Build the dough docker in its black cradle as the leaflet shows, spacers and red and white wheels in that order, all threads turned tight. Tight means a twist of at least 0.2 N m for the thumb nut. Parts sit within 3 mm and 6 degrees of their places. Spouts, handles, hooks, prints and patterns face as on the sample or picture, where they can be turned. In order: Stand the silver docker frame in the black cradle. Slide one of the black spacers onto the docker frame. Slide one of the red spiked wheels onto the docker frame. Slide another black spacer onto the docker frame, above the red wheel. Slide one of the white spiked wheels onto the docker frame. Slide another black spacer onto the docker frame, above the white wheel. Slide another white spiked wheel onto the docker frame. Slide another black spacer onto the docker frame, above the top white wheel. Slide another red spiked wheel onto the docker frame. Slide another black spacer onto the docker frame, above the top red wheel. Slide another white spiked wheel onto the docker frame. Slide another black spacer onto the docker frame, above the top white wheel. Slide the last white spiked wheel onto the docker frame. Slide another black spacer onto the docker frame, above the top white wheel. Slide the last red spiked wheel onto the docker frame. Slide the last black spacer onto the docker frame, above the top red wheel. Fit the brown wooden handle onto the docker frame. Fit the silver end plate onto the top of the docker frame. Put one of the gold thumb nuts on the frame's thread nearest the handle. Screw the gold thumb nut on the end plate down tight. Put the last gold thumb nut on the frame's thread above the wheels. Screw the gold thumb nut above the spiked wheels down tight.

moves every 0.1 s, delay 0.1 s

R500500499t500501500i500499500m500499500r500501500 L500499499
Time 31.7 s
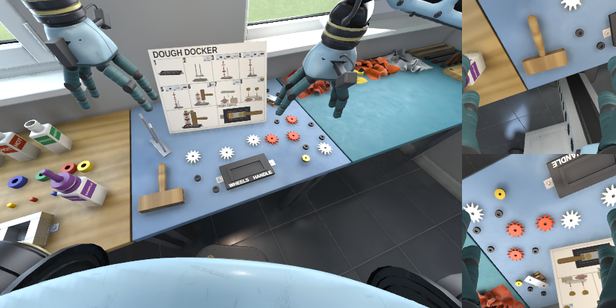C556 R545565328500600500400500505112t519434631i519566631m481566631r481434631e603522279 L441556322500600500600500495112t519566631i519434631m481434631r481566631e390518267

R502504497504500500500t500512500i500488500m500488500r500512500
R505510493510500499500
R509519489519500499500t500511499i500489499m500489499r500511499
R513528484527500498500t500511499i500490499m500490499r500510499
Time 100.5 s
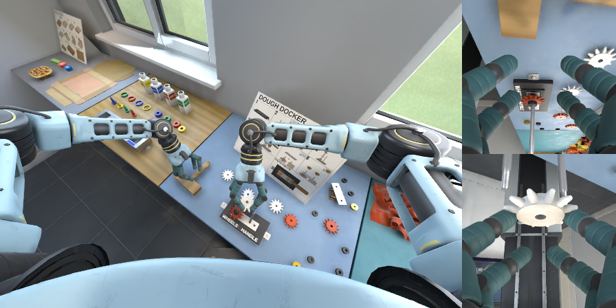C556 R512625289496576436600500493039t519474631i519529631m481515628r481485628e584568296 L461648327535591477554500584035t518526631i519474631m481475631r481525631e399555292

R483502505
R484502504
R487502503
R493504501
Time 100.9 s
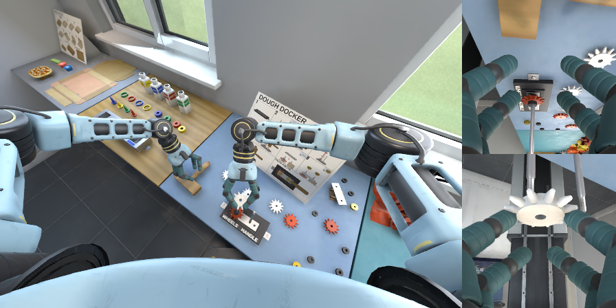C556 R506626290496576435600500493039t519474631i519529631m481515628r481485628e578569298 L461648327535591477554500584035t518526631i519474631m481475631r481525631e399555292

R497506500
R500507499
R501507499
R501505499
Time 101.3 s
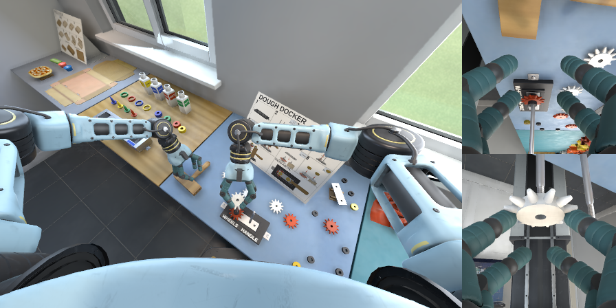C556 R505628291496576436600500493039t519474631i519529631m481515628r481485628e577570298 L461648327535591477554500584035t518526631i519474631m481475631r481525631e399555292

hold
R501501499501500500500
hold
hold
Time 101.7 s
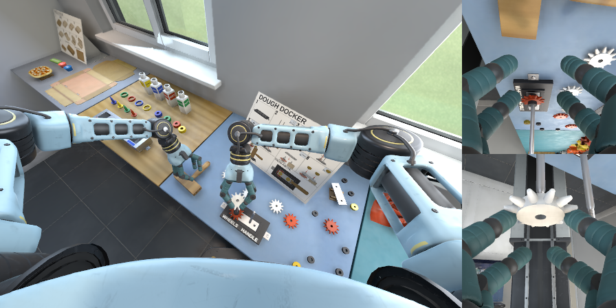C556 R505629291496577436600500493039t519474631i519529631m481515628r481485628e577570298 L461648327535591477554500584035t518526631i519474631m481475631r481525631e399555292

hold
R501499499
hold
R501498499
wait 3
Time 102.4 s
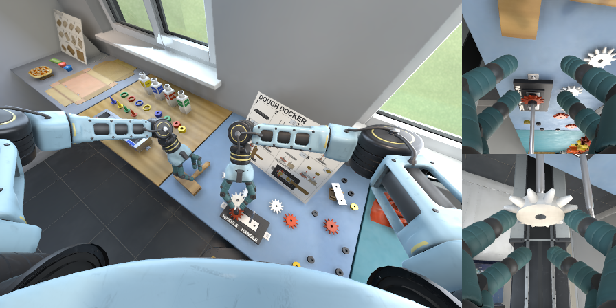C556 R505628291496577436600500493039t519474631i519529631m481515628r481485628e577570298 L461648327535591477554500584035t518526631i519474631m481475631r481525631e399555292

R501505498
R501512498
R501524499e494508499
R501535499e492512498
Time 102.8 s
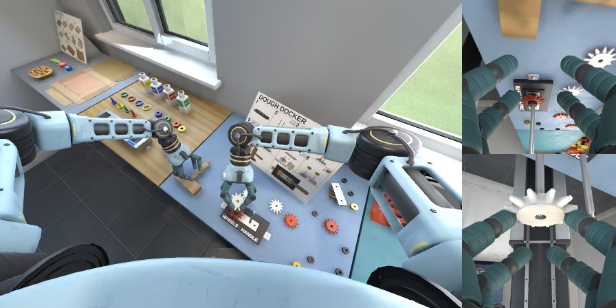C556 R505632291496577436600500493039t519474631i519529631m481515628r481485628e577572297 L461648327535591477554500584035t518526631i519474631m481475631r481525631e399555292

R501545499
R501551499t500510498i500484497m500498500r500502500
R501551499t500511497i500482495m500495499r500504499
R501546499t500513496i500479494m500494498r500506498
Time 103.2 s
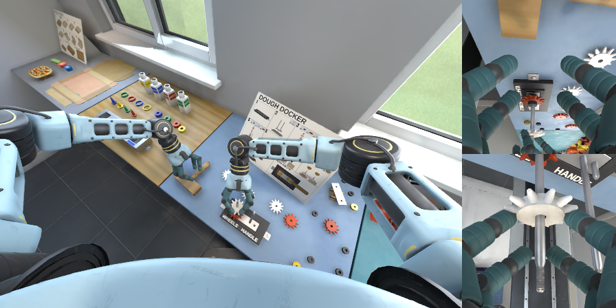C556 R505649291496576435600500493039t519474631i519529631m481513628r481487628e572579296 L461648327535591477554500584035t518526631i519474631m481475631r481525631e399555292

R501535498t500514496i500477493m500493497r500507497
R501524499t500516495i500475492m500493497r500507497
R501513499i500474492
Ri500475492m500498499r500502499
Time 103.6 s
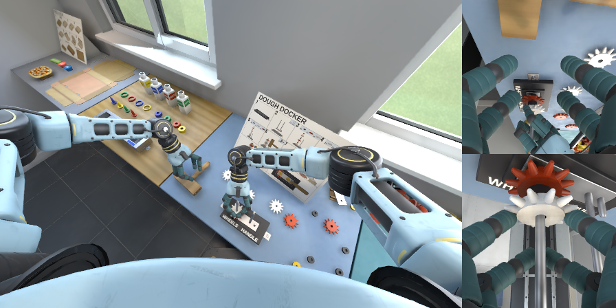C556 R505659291496576436600500494039t519474631i519529631m481507626r481493625e569583294 L461648327535591477554500584035t518526631i519474631m481475631r481525631e399555292

Rt500510497i500482495m500505502r500495502
Rt500500499i500495499m500517505r500483505
Rt500493500i500504499m500525505r500475505
Rt500492501i500505500m500522504r500478504
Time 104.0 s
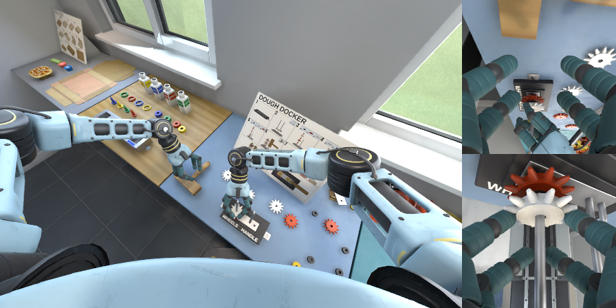C556 R505660291496577436600500493041t519472630i519529631m481520630r481480629e569584294 L461648327535591477554500584035t518526631i519474631m481475631r481525631e399555292

Rt500493501i500506500
Rt500497500
Ri500501500
Rt500501500
hold
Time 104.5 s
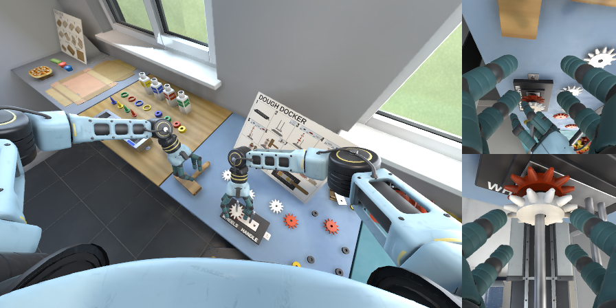C556 R505660291496577436600500493051t519466631i519534631m481533631r481467631e569584294 L461648327535591477554500584035t518526631i519474631m481475631r481525631e399555292

hold
R501495501
R501489505
R502480513
R504474521500501500500t500505500i500495500m500495500r500505500
R513473526499506500500
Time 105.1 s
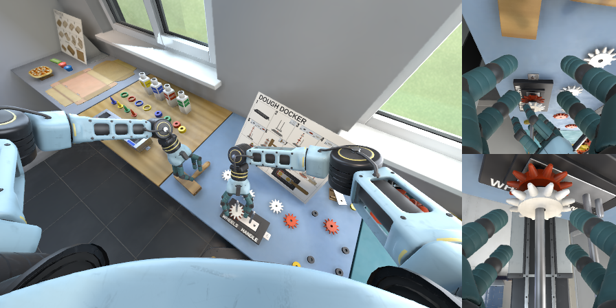C556 R506655294496577436600500493051t519466631i519534631m481533631r481467631e569581295 L461648327535591477554500584035t518526631i519474631m481475631r481525631e399555292

R526476525499513500500t500505500i500495500m500495500r500505500
R544482515499524500500t500506500i500495500m500494500r500505500
R560489502499533501500i500495500r500505500
R572494491499540501500t500503499i500496499m500495499r500505499
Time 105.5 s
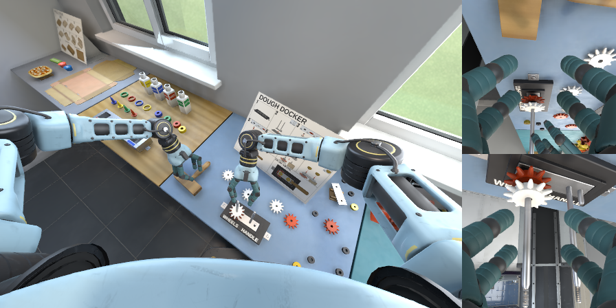C556 R516648302483577438597500474038t519474631i519528631m481527632r481472631e587576292 L461648326536590477554500584035t518526631i519474631m481475631r481525631e399555292

R578497485498543501500t500508498i500488497m500488497r500512497
R581498482498544501500t500501500i500499500m500499500r500501500
R581499482498544501500i500501501
R581500483498544501500t500497501
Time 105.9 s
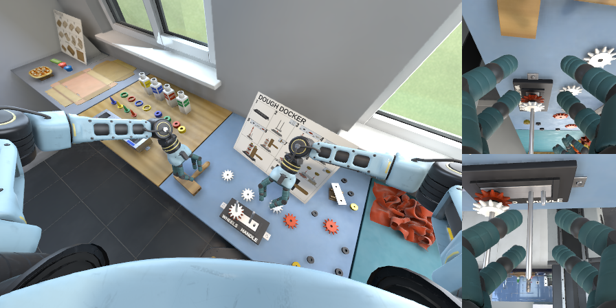C556 R541647298453575454571501429027t519478631i519521630m481521630r481479630e616571268 L461648327535591477554500584035t518526631i519474631m481475631r481525631e398555292

R582501484498544501500 L499500499
R583502489499544501500t500499500
R583503493499545501500
R583507502499545501500
